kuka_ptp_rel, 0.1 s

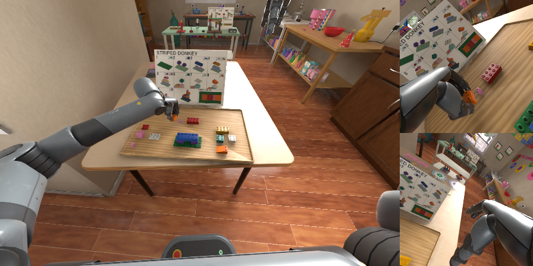R joints 109 65 -66 62 -102 95 -145, 644 -242 1152, 0 0 -100, 95 -30 0, 96, tips 17 -13 122, 29 106 123, 6 107 125, -18 107 121. L joints 56 52 -54 100 54 -62 36, 661 108 789, 1 0 -100, -92 40 -1, 26, tips 16 -25 123, 25 -67 125, 6 -67 124, -13 -40 60. Torso joints 470. Base. Camera 130 -4 1224, 68 -3 -73, -5 -100 0

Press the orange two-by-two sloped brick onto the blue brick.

R: PTP_REL {A1 -0.01, A2 0.04, A3 0.01, A4 0.07, A5 0.01, A6 0.00, A7 0.02}
L: PTP_REL {A1 0.66, A2 0.36, A3 0.34, A4 -0.47, A5 5.44, A6 0.94, A7 -8.71}
L: GRIP(10.9)
